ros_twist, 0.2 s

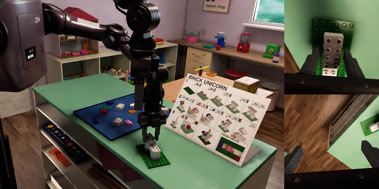R 489 -154 377, 0 0 -100, 0 100 0, 110. L 534 124 68, 0 0 -100, 92 39 0, 44. Base. Camera 509 -782 644, -2 92 -38, 100 4 5

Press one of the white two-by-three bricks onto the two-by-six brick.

right_twist: {linear: {x: 0.000, y: 0.000, z: 0.000}, angular: {x: 0.00, y: 0.00, z: 0.00}}
right_gripper: {position: 0.110}
left_twist: {linear: {x: -0.002, y: 0.004, z: 0.065}, angular: {x: 0.00, y: 0.01, z: -0.09}}
left_gripper: {position: 0.044}
cmd_vel: {linear: {x: 0.000, y: 0.000}, angular: {z: 0.00}}
